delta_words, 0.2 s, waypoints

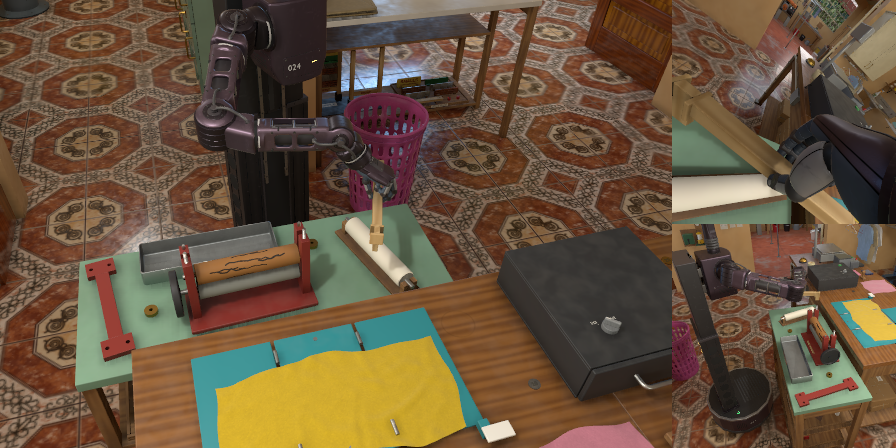R 119 868 1085, 0 100 1, 100 0 -5, 16, tips 12 24 104, 18 53 105, 4 52 105, -8 36 47, -18 35 43. Base. Camera 1080, 1 66 75, 100 -2 0

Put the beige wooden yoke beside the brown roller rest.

R right 40 down 36 away 19 ccw 9 tipright 1 close 15t502531485i499483493m500484492r500500500l500500500 B500500500
